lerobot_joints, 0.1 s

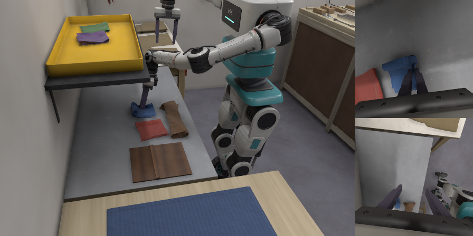R joints 97 72 -84 124 -82 91 -36, 382 -277 257, 10 10 -99, -99 2 -10, 80. L joints 70 -2 -94 59 59 -74 60, 551 -29 17, 25 6 -97, -12 -99 -9, 12. Torso joints 403. Base. Camera 657 1172 756, -19 -80 -56, -97 22 1
{"right_j1.pos": 96.7, "right_j2.pos": 71.7, "right_j3.pos": -83.9, "right_j4.pos": 124.4, "right_j5.pos": -82.3, "right_j6.pos": 91.0, "right_j7.pos": -35.7, "right_grip.pos": 63, "left_j1.pos": 69.8, "left_j2.pos": -2.3, "left_j3.pos": -94.0, "left_j4.pos": 58.8, "left_j5.pos": 58.8, "left_j6.pos": -74.0, "left_j7.pos": 60.0, "left_grip.pos": 10, "t1.pos": 402.7, "forward.pos": 0.0, "left.pos": 0.0, "turn_left.pos": 0.0}

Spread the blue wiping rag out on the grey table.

{"right_j1.pos": 96.7, "right_j2.pos": 71.7, "right_j3.pos": -83.9, "right_j4.pos": 124.3, "right_j5.pos": -82.3, "right_j6.pos": 91.0, "right_j7.pos": -35.7, "right_grip.pos": 63, "left_j1.pos": 69.7, "left_j2.pos": -2.2, "left_j3.pos": -94.3, "left_j4.pos": 58.7, "left_j5.pos": 58.6, "left_j6.pos": -74.1, "left_j7.pos": 59.8, "left_grip.pos": 9, "t1.pos": 402.6, "forward.pos": 0.0, "left.pos": 0.0, "turn_left.pos": 0.0}
